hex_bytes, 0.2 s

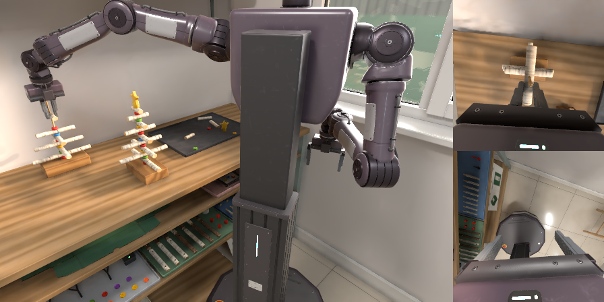R 385 588 988, 0 100 0, 90 0 -43, 110. L -667 370 1015, -12 98 13, 73 0 68, 19. Base. Camera 611, -1 47 88, 100 1 0

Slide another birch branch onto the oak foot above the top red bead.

8008008008008008000007CB805923800800800FF2800800800
